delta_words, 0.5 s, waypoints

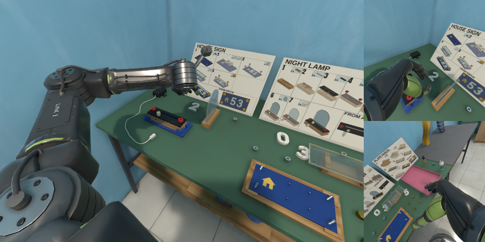R 473 199 -76, -6 65 76, 95 27 -17, 96, tips 15 -12 123, 21 106 124, 4 106 125, -13 107 122, -28 104 102. L 49 335 567, 49 78 38, 61 0 -79, 20, tips 15 -29 124, 24 -65 125, 6 -65 125, -10 -40 66, -21 -39 59. Base. Head 39 41. Camera 1305, 0 66 75, 100 0 0

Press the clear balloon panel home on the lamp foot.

R right 1 L right 65 up 17 near 4 ccw 19 tipleft 1 open 4t500502501i500498500m500498501r500500501l500500500 B500500500
